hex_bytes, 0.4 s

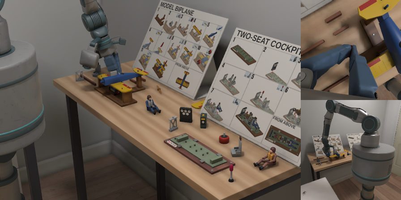R -157 694 1864, 31 95 -8, -24 0 -97, 2. Base. Camera 726, -2 39 92, 100 4 0

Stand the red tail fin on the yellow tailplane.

89180D6A67C57FF8A7FFF800800800
